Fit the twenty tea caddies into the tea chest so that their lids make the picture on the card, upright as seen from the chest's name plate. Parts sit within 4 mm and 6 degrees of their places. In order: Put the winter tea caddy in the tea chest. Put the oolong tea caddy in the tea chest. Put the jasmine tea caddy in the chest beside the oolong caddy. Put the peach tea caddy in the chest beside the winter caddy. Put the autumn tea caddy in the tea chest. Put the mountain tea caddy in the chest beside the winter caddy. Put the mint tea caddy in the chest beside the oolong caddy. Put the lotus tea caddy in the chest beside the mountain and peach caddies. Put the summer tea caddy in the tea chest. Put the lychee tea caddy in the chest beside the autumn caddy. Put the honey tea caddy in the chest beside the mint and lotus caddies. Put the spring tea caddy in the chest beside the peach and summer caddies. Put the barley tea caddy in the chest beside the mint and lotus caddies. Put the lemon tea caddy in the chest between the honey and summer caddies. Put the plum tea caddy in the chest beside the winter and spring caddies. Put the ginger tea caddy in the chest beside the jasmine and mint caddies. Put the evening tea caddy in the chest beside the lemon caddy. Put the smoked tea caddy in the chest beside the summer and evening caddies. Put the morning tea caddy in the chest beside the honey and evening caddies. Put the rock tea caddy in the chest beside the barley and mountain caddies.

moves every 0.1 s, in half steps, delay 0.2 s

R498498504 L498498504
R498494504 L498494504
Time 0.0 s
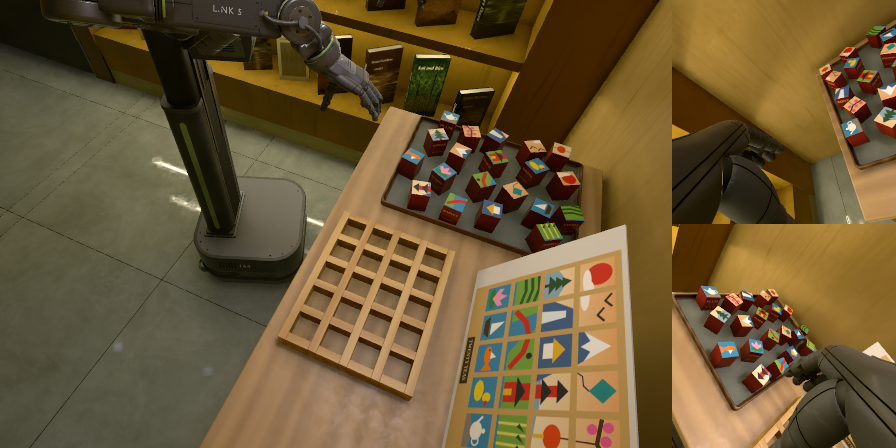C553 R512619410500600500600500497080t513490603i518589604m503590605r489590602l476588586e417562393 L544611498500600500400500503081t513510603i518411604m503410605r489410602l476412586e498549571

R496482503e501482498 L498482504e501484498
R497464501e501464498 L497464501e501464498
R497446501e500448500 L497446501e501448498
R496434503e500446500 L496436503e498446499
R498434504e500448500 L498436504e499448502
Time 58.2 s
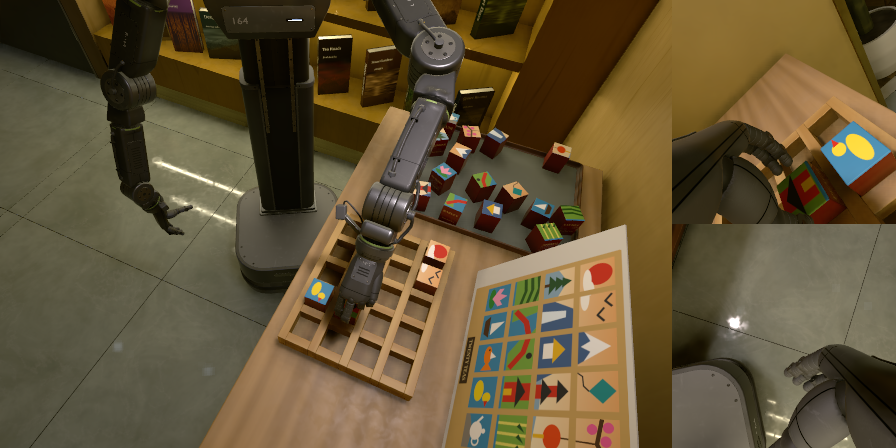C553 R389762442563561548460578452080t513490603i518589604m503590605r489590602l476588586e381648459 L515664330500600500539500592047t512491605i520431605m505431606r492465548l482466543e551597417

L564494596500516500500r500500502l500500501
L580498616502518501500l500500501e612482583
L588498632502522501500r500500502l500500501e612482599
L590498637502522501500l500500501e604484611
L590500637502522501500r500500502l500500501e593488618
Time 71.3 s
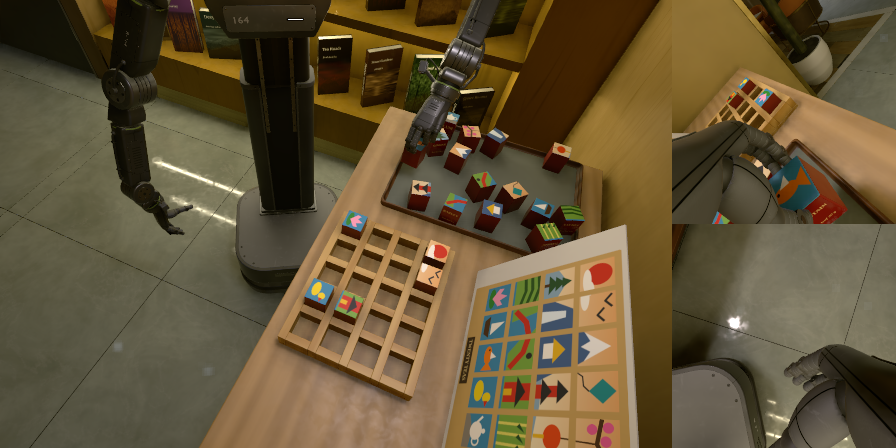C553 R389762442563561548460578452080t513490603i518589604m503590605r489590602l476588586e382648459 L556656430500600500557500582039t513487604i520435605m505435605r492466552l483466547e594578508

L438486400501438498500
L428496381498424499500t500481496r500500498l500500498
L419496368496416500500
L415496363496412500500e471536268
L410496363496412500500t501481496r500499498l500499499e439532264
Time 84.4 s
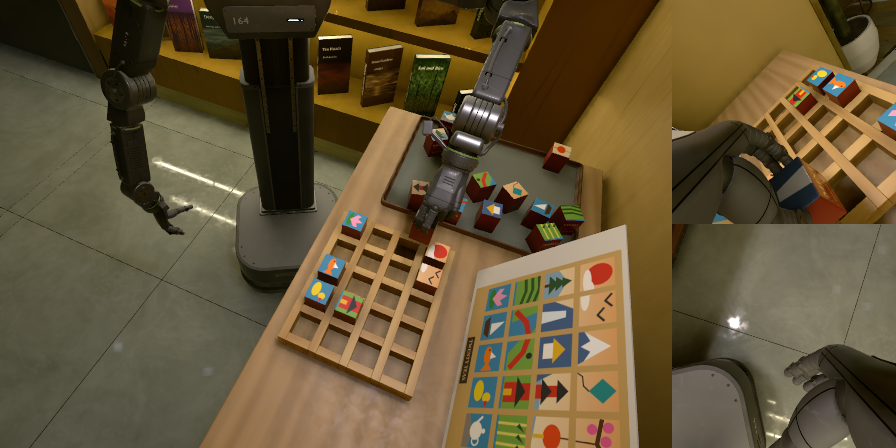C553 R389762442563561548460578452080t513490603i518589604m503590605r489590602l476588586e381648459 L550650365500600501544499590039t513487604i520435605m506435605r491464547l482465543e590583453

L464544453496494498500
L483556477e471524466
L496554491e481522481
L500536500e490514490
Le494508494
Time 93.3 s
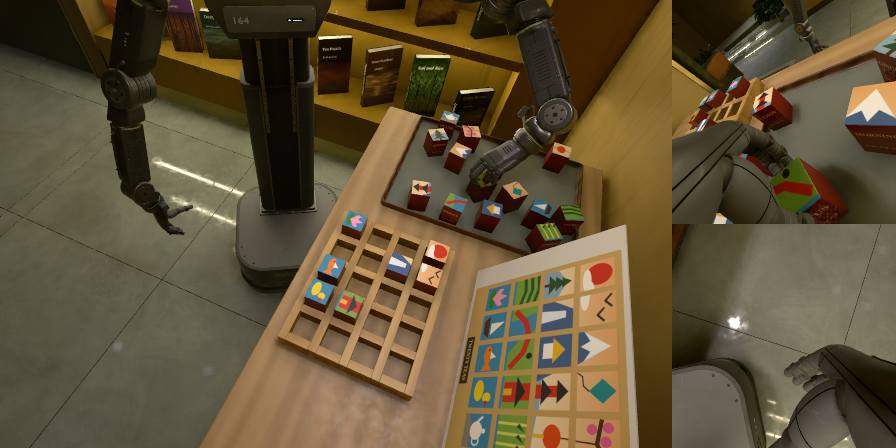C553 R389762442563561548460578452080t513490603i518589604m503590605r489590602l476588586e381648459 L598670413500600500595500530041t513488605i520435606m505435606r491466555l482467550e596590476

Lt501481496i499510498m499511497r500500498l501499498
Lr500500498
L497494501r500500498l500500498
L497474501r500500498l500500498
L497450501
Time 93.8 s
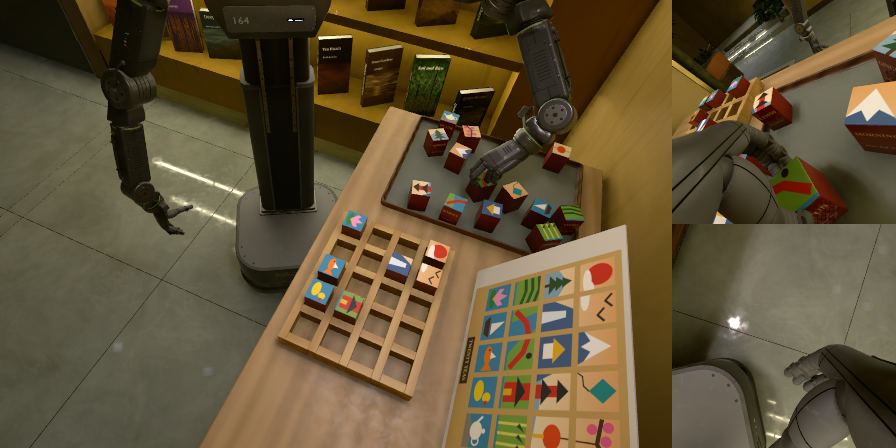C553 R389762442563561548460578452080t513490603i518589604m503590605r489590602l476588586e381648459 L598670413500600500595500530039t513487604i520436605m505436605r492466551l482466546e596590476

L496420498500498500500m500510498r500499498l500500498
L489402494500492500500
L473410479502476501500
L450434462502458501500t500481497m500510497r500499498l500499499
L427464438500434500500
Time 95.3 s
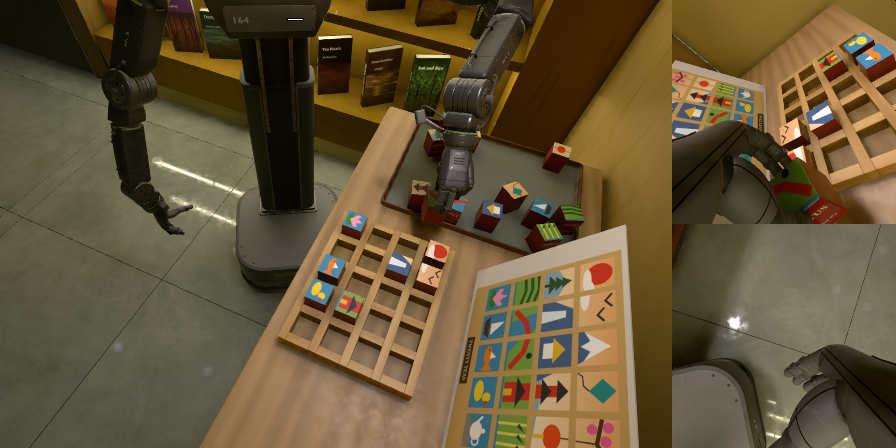C553 R389762442563561548460578452080t513490603i518589604m503590605r489590602l476588586e382648459 L557650378500600502501498600039t512488605i520436605m505436605r492464547l482465543e594587467

L388500405498402499500e375502323
L386500409499402497500e344456322
L389500411500404496500t501482497i500508499m500509498r500499500e312418335
L407494420498414495500e307416373
L427492433497430496500e325440412
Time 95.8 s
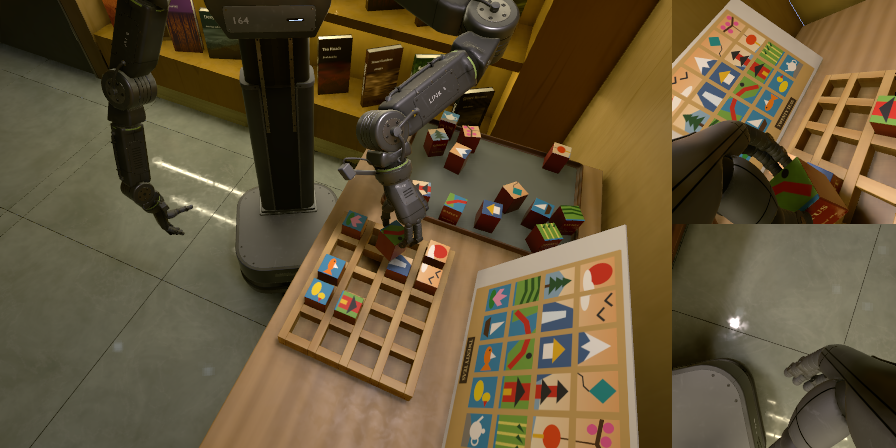C553 R389762442563561548460578452080t513490603i518589604m503590605r489590602l476588586e382648459 L533651356498600501433498574039t512488605i520436605m505436605r492464547l482465543e573589431

L451508456496452498500e368476449
L474534477498474499500t501483497e409504471
L490552493498488499500e447524485
L500556500t501484497m499509498e470532493
L501542503
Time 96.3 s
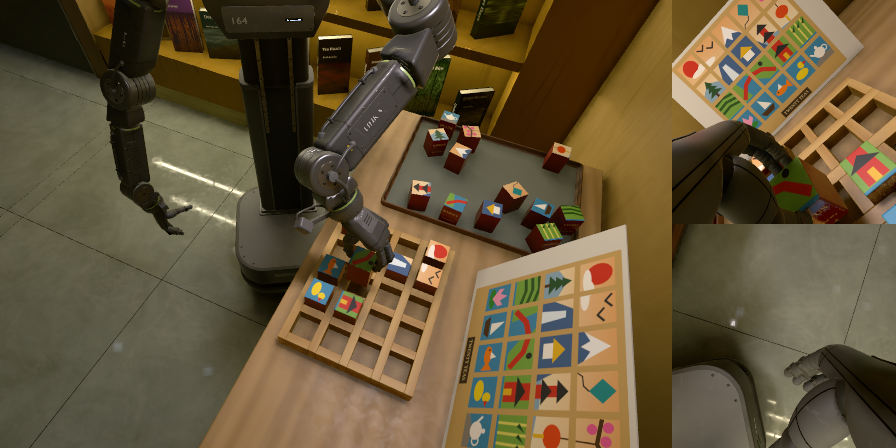C553 R389762442563561548460578452080t513490603i518589604m503590605r489590602l476588586e381648459 L520654345500600500408500540039t512488605i520436605m506436606r492464547l482465543e540578412

hold
Lt502482497
hold
hold
hold
hold
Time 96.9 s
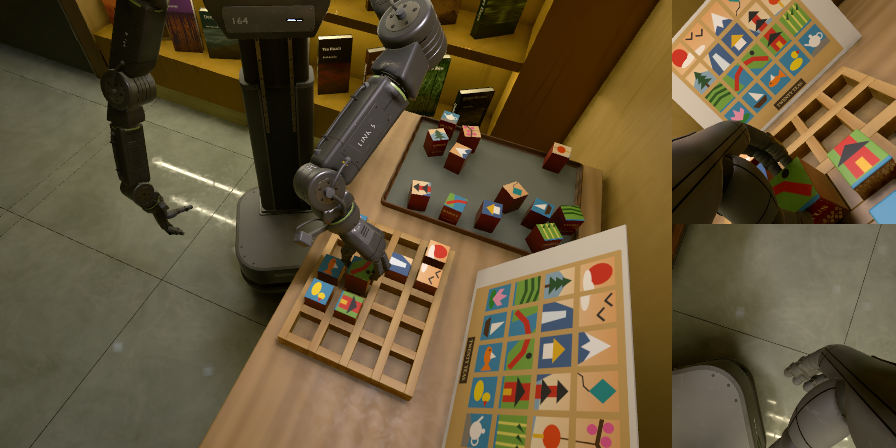C553 R389762442563561548460578452080t513490603i518589604m503590605r489590602l476588586e381648459 L520661344500600500408500539039t513488605i520436605m505436606r492464547l482465543e536583411

L504498502
L505498503
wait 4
L501500503500502500500
L504500502503502499500
L504504502
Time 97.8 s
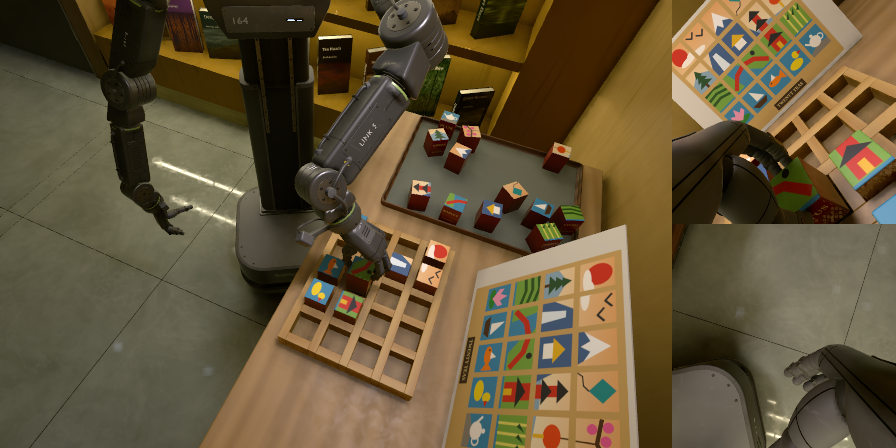C553 R389762442563561548460578452080t513490603i518589604m503590605r489590602l476588586e381648459 L521661344500600500408500539039t513488605i520436605m505436606r492464547l482465543e537583411

L502504501
L502508501
L502510501
L501512503
L501512503
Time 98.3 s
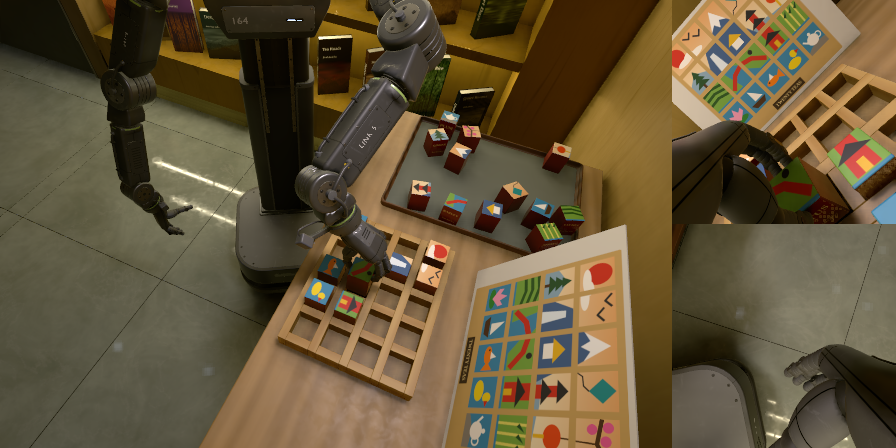C553 R389762442563561548460578452080t513490603i518589604m503590605r489590602l476588586e381648459 L521662344501600501408500540039t513488605i520436605m505436606r492464547l482465543e536584411

L501512503
L503512504
L503512504
L503512504
L501512503
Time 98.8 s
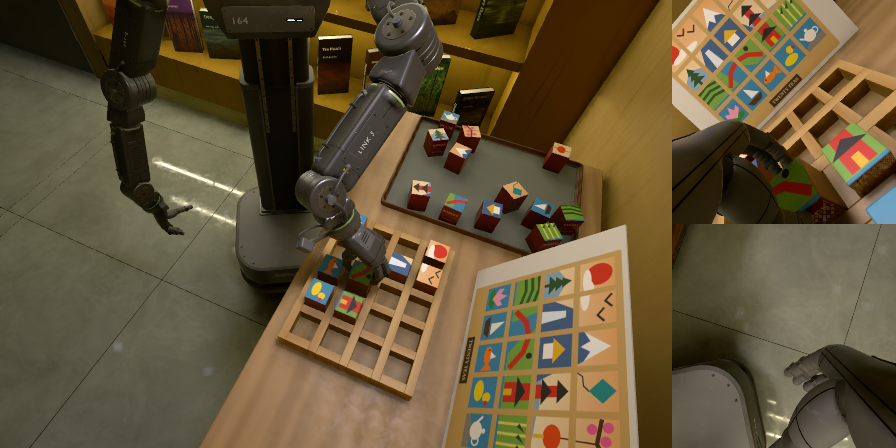C553 R389762442563561548460578452080t513490603i518589604m503590605r489590602l476588586e381648459 L521665344501600501408500540039t513488605i520436605m505436606r492464547l482465543e535586411

L501512503
L501512503
L503512504
L503512504
hold
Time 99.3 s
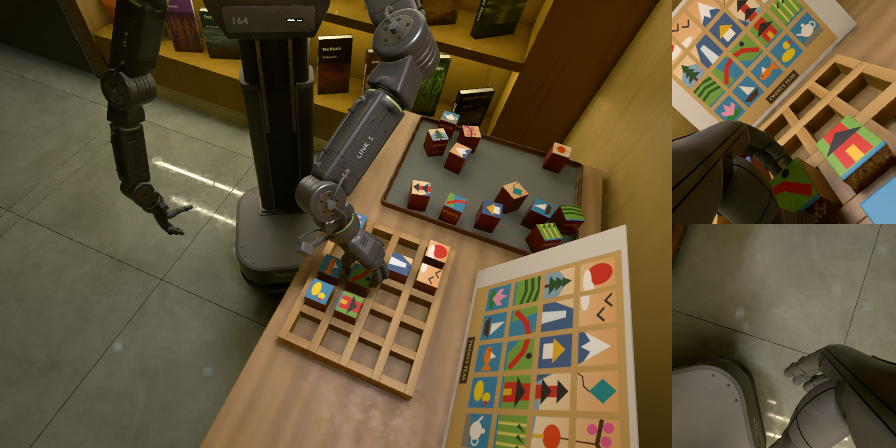C553 R389762442563561548460578452080t513490603i518589604m503590605r489590602l476588586e381648459 L521668344501600501408500540039t513488605i520436605m505436606r492464547l482465543e534588411

hold
Lt500483497i499508499m500508497
Lt500492499i499504500m500504499
L501500503t500501500i501500500m500500501
L501498503i500499500m500499500
L501494503t500501500i500498500m500498500
L503478504t500502500i500498500m500498500
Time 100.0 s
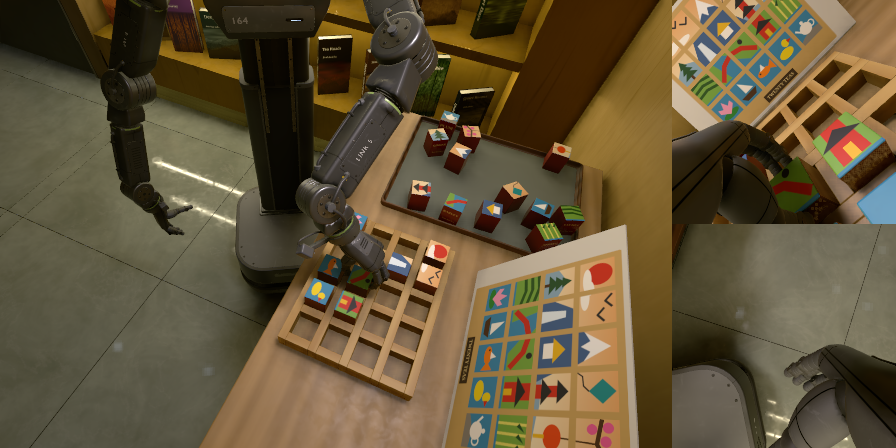C553 R389762442563561548460578452080t513490603i518589604m503590605r489590602l476588586e382648459 L521670344501600501408500540042t513489605i521435605m505435606r492464547l482465543e534589411

L503458504t500503500i500497500m500497500
L511440506t500504500i500495500m500495500r500500502l501502502e521454502
L522434510499496502500t500502500r500502505l500502504
L549450515499490502500r500501503l500501504
L575472525499484502500r500502504l500500502
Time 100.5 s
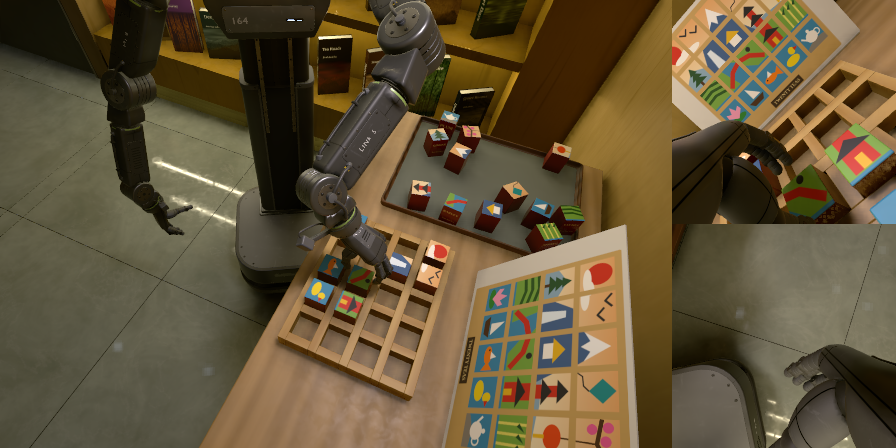C553 R389762442563561548460578452080t513490603i518589604m503590605r489590602l476588586e382648459 L521663345501600501408500540050t513493605i520430605m505430606r492464548l482466544e536585411

L608490536500478500500r500501504l501500501
L630498545500474500500r500501503l500500501e584484534
L644500553500472500500r500500502e587482540
L648498559500470500500l500500501e588482548
L648498566500468500500l500500501e586488551
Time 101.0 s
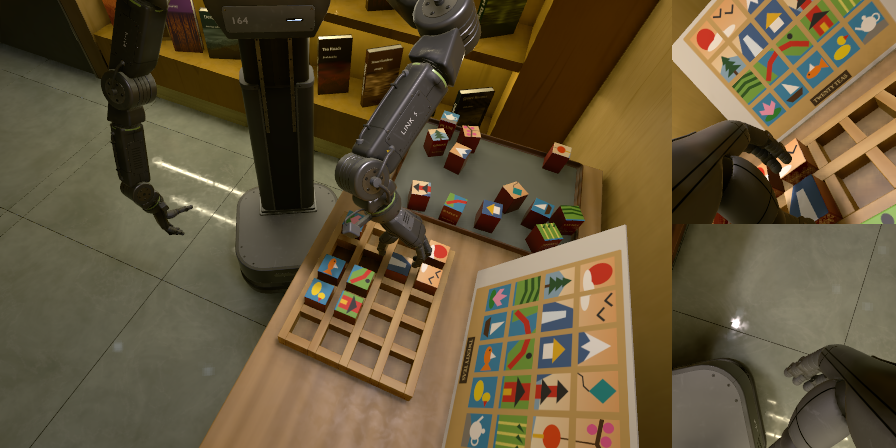C553 R389762442563561548460578452080t513490603i518589604m503590605r489590602l476588586e382648459 L541658351500600500404500527052t513493605i520429605m505429606r492466554l482467548e550578415

L646498570501468498500l501500502e581492555
L644500573501468498500e577496560
L641500576501468498500e572496564
L638498581500468500500e569496567
L636498585500466500500
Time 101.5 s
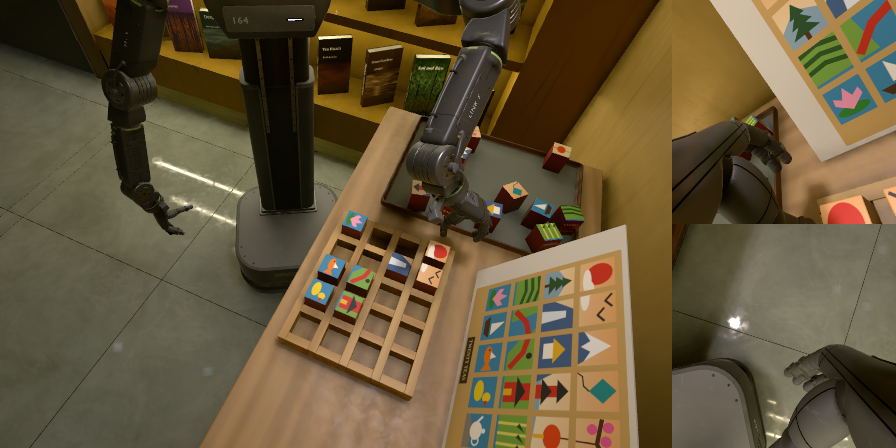C553 R389762442563561548460578452080t513490603i518589604m503590605r489590602l476588586e382648459 L573658365500600500400500504052t513493605i520429605m505429606r492466555l482467550e569575427

L633498590500466500500
L630500595501466498500
L626500600501468498500
L622498602501468498500e543504576
L617498607500466500500e538504573
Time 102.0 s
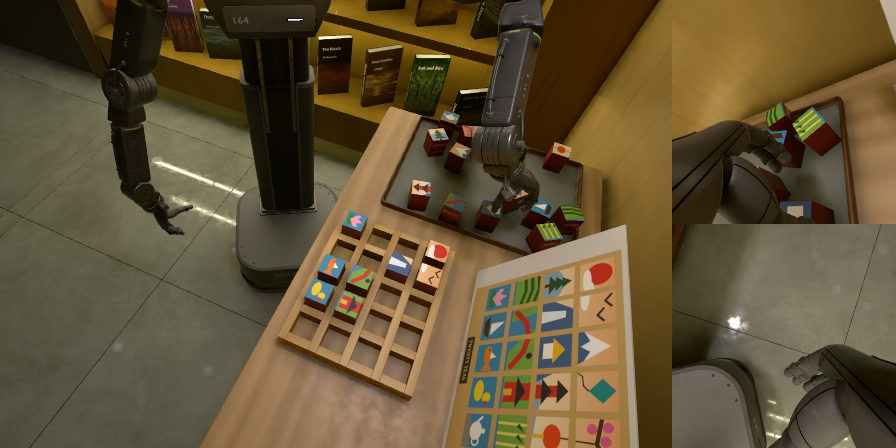C553 R389762442563561548460578452080t513490603i518589604m503590605r489590602l476588586e382648459 L603658384500600500402500478052t513493605i520429605m505429606r492466555l482467550e584575443

L616498610500466500500e533506573
L611500614500466500500e531518581
L606500619501466498500e528524583
L602500623501468498500e525526584
L598498626501468498500e515522577
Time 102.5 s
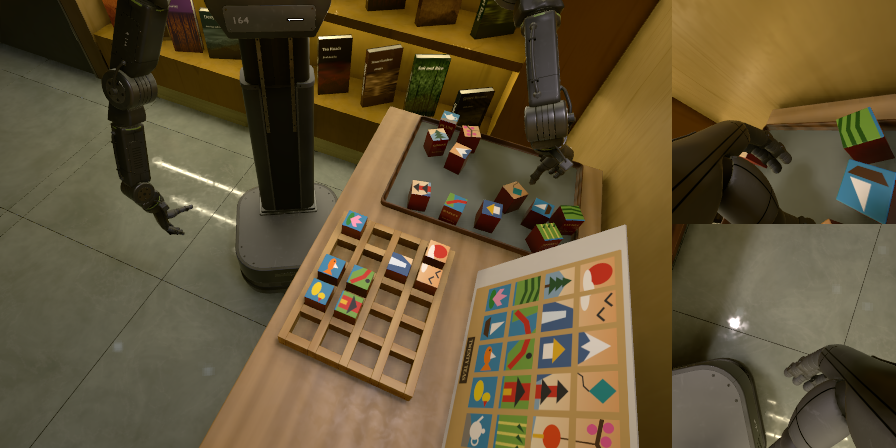C553 R389762442563561548460578452080t513490603i518589604m503590605r489590602l476588586e382648459 L629658408499600500411499455052t513493605i520429605m505429606r492466555l482467550e593577461

L593498630501468498500e510520574
L590498633501466498500e507518567
L586498635501466498500
L581498637501468498500
L577498639501468498500
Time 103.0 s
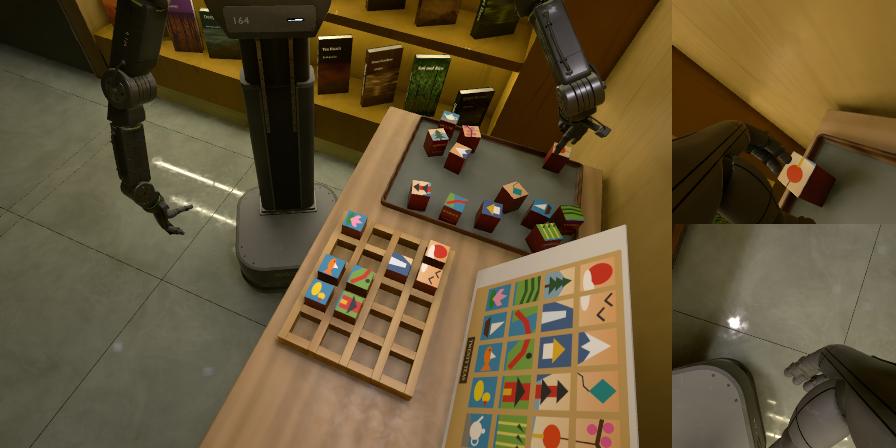C553 R389762443563561548460578452080t513490603i518589604m503590605r489590602l476588586e381648459 L650658436500600500425499434052t513493605i520429605m505429606r492466555l482467550e597582479

L573498642501470498500
L569498642501470498500
L563498641500470500500
L552504626500474500500
L542512607501478498500
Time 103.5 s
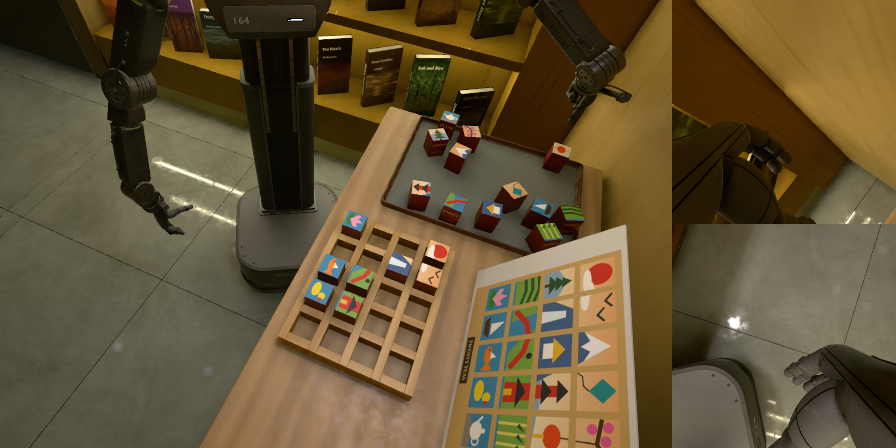C553 R389762442563561548460578452080t513490603i518589604m503590605r489590602l476588586e381648459 L667658466499600500443500418052t513493605i520429605m505429606r492466555l482467550e597584489

L530520575501484498500
L519524549501490498500e497526464
Re504500497 L508518523e498522478
L501510510
hold
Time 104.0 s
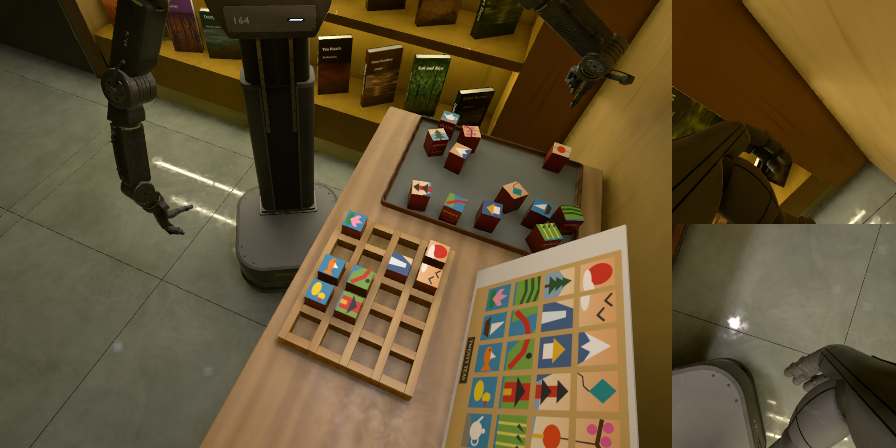C553 R389762442563561548460578452080t513490603i518589604m503590605r489590602l476588586e381648459 L675662485499600500455499411052t513493605i520429605m505429606r492466555l482467550e597587485

hold
hold
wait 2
L496498500
L493498501
hold
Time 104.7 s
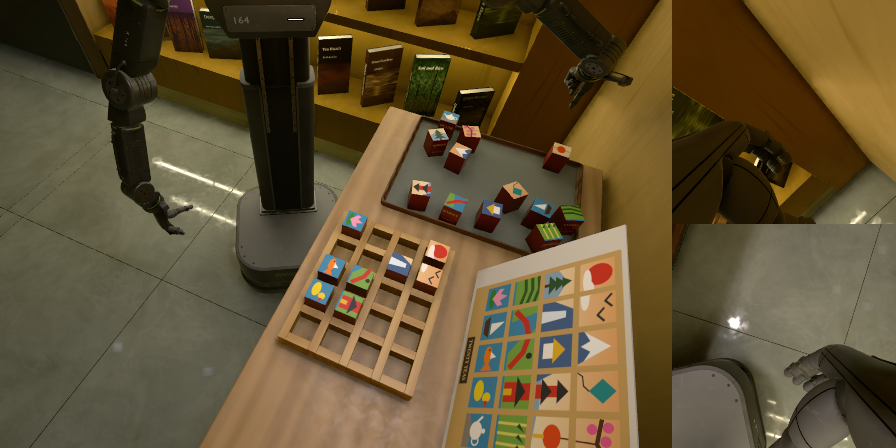C553 R389762442563561548460578452080t513490603i518589604m503590605r489590602l476588586e382648459 L675663486500600500455500411052t513493605i520429605m505429606r492466555l482467550e597589484

hold
hold
hold
B505497500
B515491501
L496496498 B528484501
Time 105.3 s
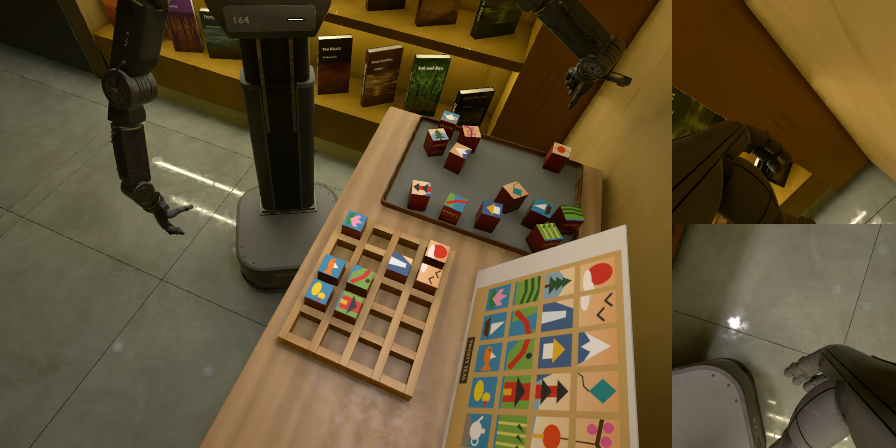C553 R389762442563561548460578452080t513490603i518589604m503590605r489590602l476588586e382648459 L674663486499600500455500411052t513493605i520429605m505429606r492466555l482467550e597588485

L494494490501500498500 B540477501
B549472501
L495496493 B553469502
B554469502
B551470502
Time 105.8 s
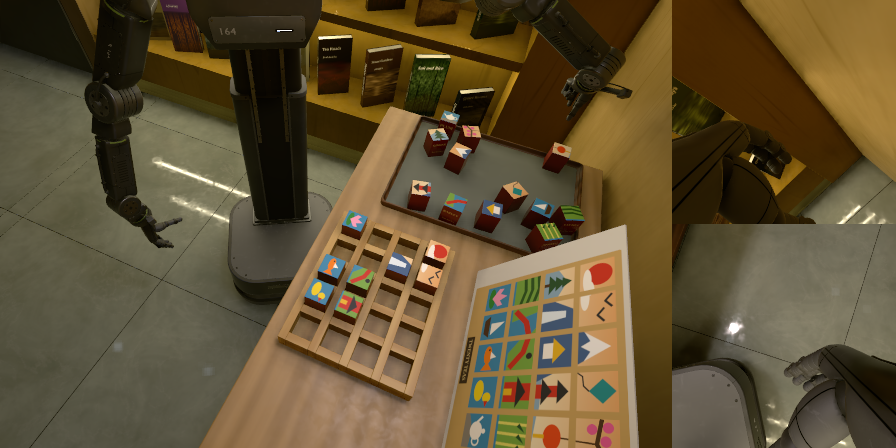C553 R382762426563561548460578452080t513490603i518589604m503590605r489590602l476588586e375648442 L668663470500600500455500411052t513493605i520429605m505429606r492466555l482467550e590588469

B546474502
B536479501
B525485501
B512493500
hold
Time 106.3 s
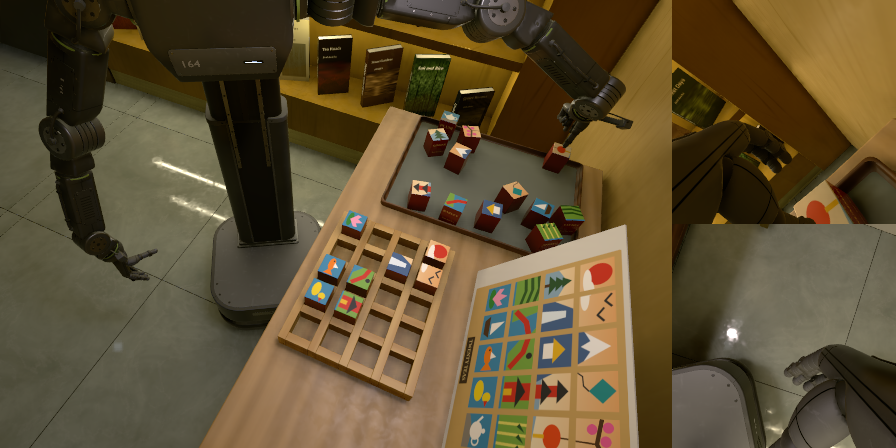C553 R371762397563561549461579452080t513490603i518589604m503590605r489590602l476588586e363648413 L655663443500600500456501410052t513493605i520429605m505429606r492466555l482467550e577588441

hold
hold
hold
hold
hold
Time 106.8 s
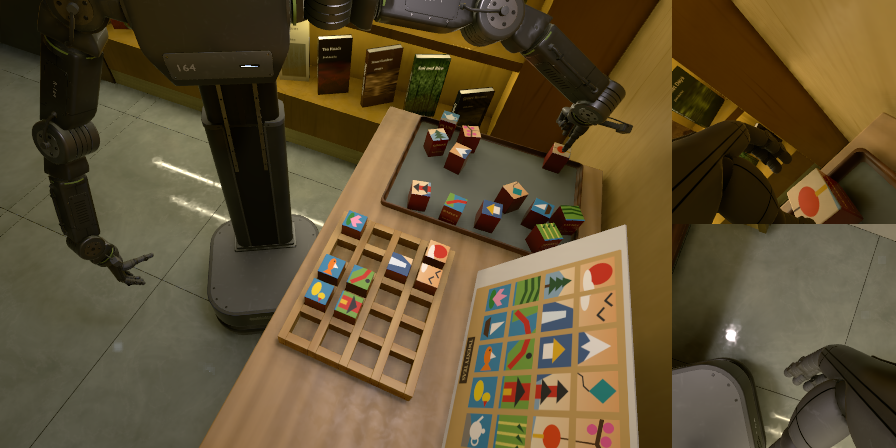C553 R370762396562561548461578452080t513490603i518589604m503590605r489590602l476588586e362648412 L655663443500600500456500410052t513493605i520429605m505429606r492466555l482467550e577588441

hold
hold
L500510500
L502524496
L500536496
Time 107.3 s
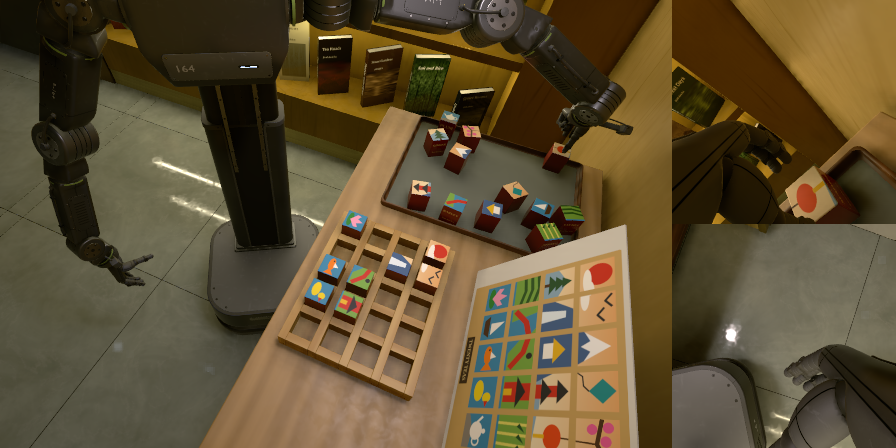C553 R370762395562561549461578452080t513490603i518589604m503590605r489590602l476588586e363648412 L655663442500600500456500410052t513493605i520429605m505429606r492466555l482467550e577588440

L499538497
L499526502
L498512504
hold
hold
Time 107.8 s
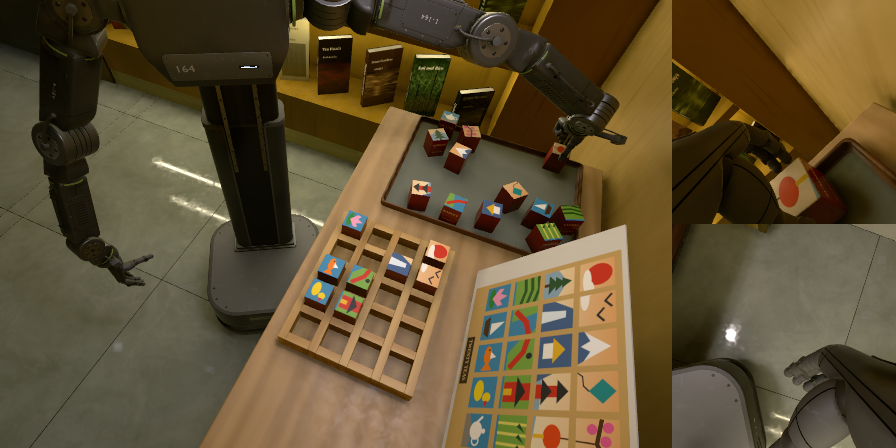C553 R370762395562561549461578452080t513490603i518589604m503590605r489590602l476588586e363648412 L655670441500600500456500410052t513493605i520429605m505429606r492466555l482467550e576596434

hold
Lt500497500i500503500m500503500
Lt500495500i500505500m500505500
Li500505500m500505500
Lt499495500i500505500m500505499
Lt499496500i500504500
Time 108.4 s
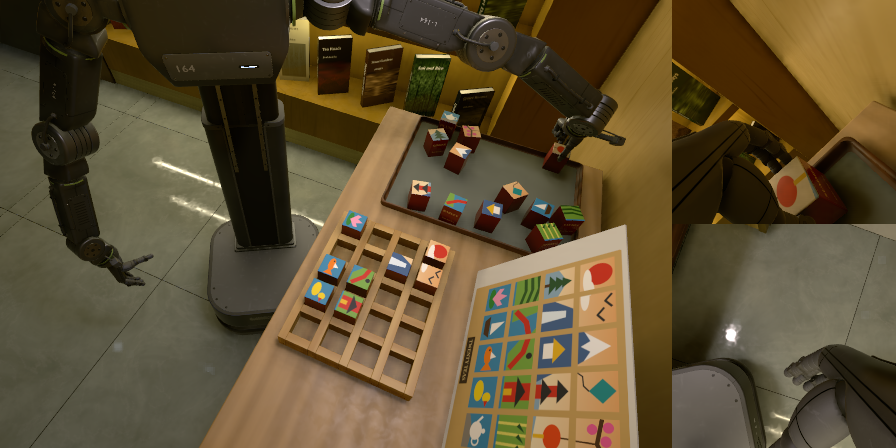C553 R370762395562561549461578452080t513490603i518589604m503590605r489590602l476588586e363648412 L655670441500600500456500410047t513491605i520431605m505431606r492466555l482467550e576597433

L497492501t500498500i499501500
L497474501t501491499i499504499m500505499r500500499l500500499
L496448500t502483497i499507499m500508498r500500497l500500498
L484420491499508502500t502481497i499508499m500509498
L466404475499520502500t501481497i499510499m500510498l500500498
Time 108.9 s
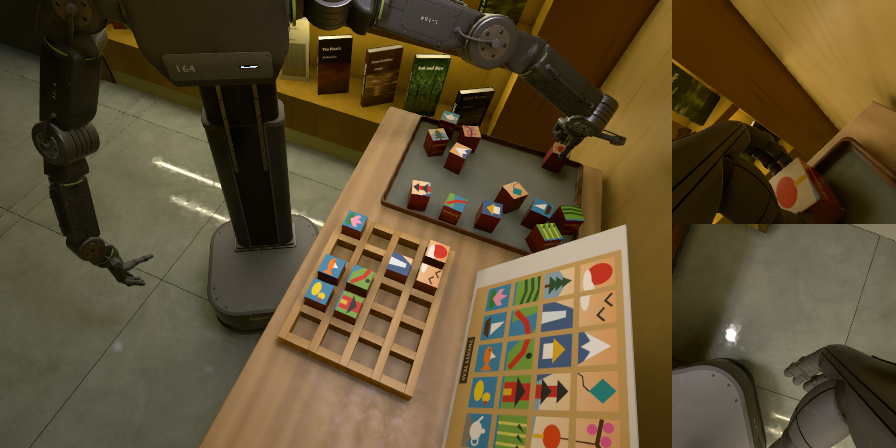C553 R370762395562561549461578452080t513490603i518589604m503590605r489590602l476588586e363648412 L655669441500600500456500410041t513489605i520435605m505435605r492466555l482467550e576595434

L440412447498540499500r500500498l501500498
L417430421499556497500r500500498e482458618
Re500500500 L399458400499568497500t501481496r500500498l500500498e481452581
L389478390498574499500t501482497r500500498l500500498e486448547
L384494387500576500500t501483497i500508499m500509498r500500498
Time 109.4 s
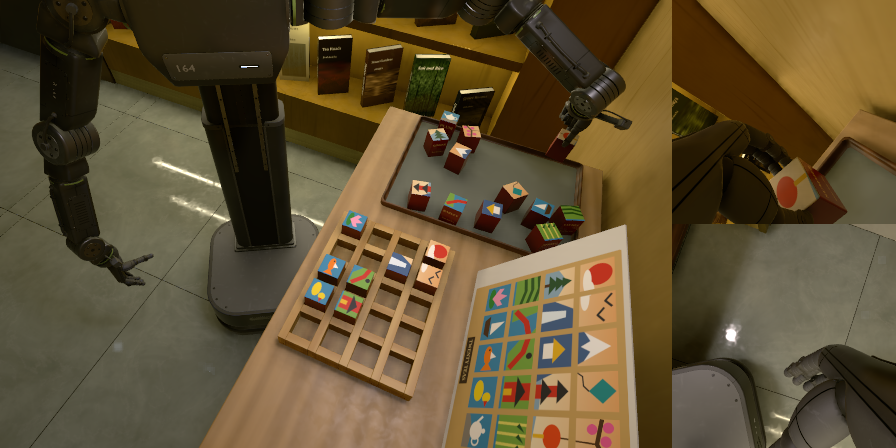C553 R370762396562561549461578452080t513490603i518589604m503590605r489590602l476588586e363648412 L647652433500600500439500421039t513487605i520436606m505436605r492466551l483467546e576582457

L382496386499576502500t501484497m500508498r500500498l500499498
L381500388499576502500r500499498
L381500388500578504500t500485498i499507499
L381502388501578503500t500486498m499507498r499499499l500499499
L381502388501578503500r499499499
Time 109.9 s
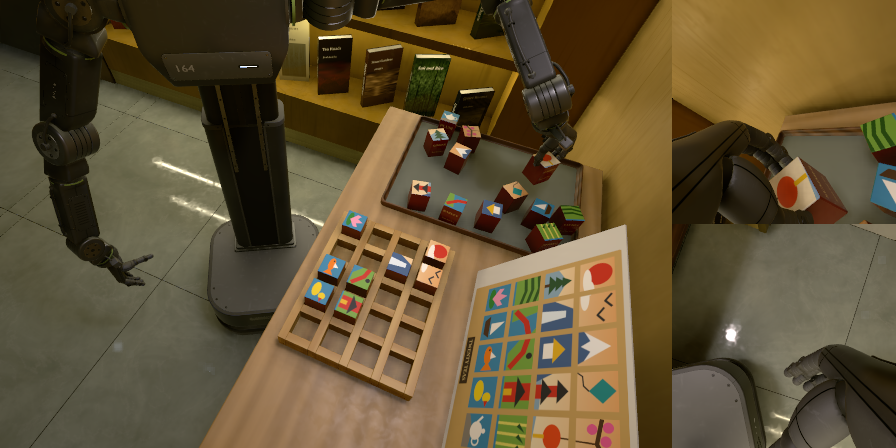C553 R370762395562561549461578452080t513490603i518589604m503590605r489590602l476588586e363648412 L623650409501600500406501465039t513487605i520436606m506436606r492466548l482466544e574574464

L381502388499578502500t501486498
L381500388499578502500t501485497r500499500
L381500388499578502500
L380502390501576503500t501484497m500508498r500499500
L380502390501578503500t501482497i500508498m500509498
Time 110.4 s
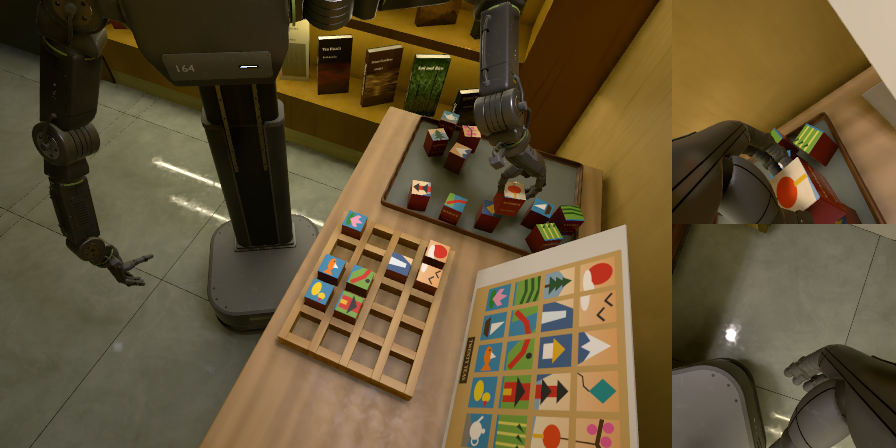C553 R370762395562561549461578452080t513490603i518589604m503590605r489590602l476588586e363648412 L598650384501600500403501522039t513488605i520436606m505436605r491465547l482465543e575576459

L382502391501578503500t501481496i500509498
L383502389499578502500
L383502389499578502500
L381502388499578502500
L380502390499578502500
